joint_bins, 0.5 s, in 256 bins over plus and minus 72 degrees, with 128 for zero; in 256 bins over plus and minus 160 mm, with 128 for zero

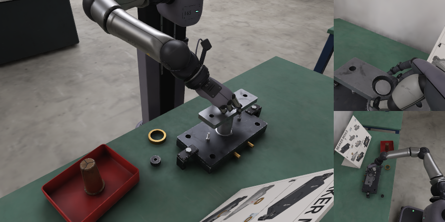R joints 99 63 71 85 -57 -37 9, 583 -205 124, -7 55 -83, 99 13 0, 35, tips 15 7 105, 15 71 106, 6 38 53, -8 36 47. Torso joints 752. Base. Camera 923 -602 515, -66 40 -64, 52 86 1

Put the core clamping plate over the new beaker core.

120 126 127 125 133 135 120 62 128 128 128 128 128 128 128 128 128 128 128 128 128 128 128 128
